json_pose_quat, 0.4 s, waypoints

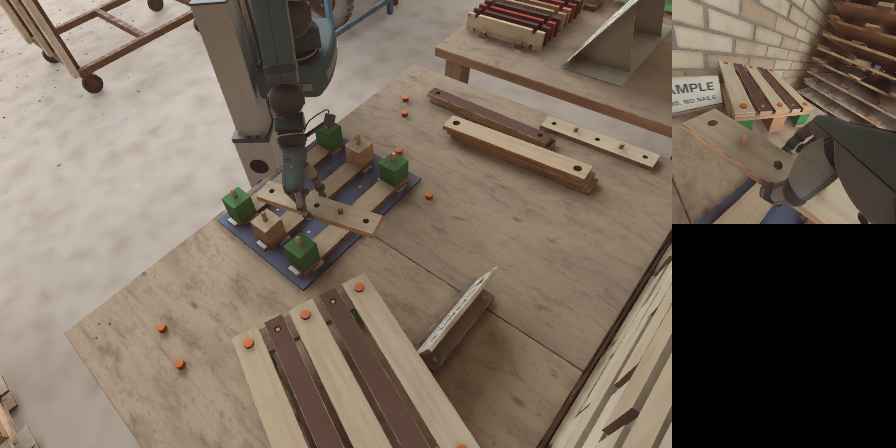R 166 -474 1008, 35 -10 -93, -29 -96 0, 33, tips 17 14 125, 15 79 126, 6 45 63. Base. Camera 374 -1107 1738, -16 61 -77, 99 11 -12
{"arm": {"position": [0.166, -0.474, 1.008], "rotation": [0.027, 0.973, -0.143, 0.182], "gripper": 0.033, "thumb": [0.017, 0.014, 0.125], "index": [0.015, 0.079, 0.126], "middle": [0.006, 0.045, 0.063]}, "base": [0.000, 0.000, 0.000]}

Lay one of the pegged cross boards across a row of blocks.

{"arm": {"position": [0.056, -0.461, 0.994], "rotation": [0.051, 0.953, -0.246, 0.171], "gripper": 0.018, "thumb": [0.019, 0.036, 0.120], "index": [0.017, 0.058, 0.122], "middle": [0.007, 0.045, 0.063]}}
